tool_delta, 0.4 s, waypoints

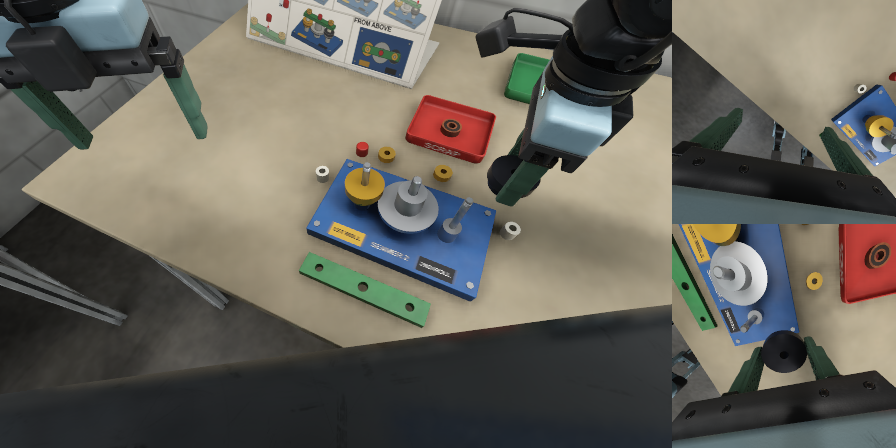R 212 284 233, 1 100 -1, 42 0 91, 56. L -205 224 244, 0 100 0, 99 0 13, 110. Camera 409, 0 86 50, 100 0 0

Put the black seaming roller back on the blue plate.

R537456485500500500488 L500500500500500500500
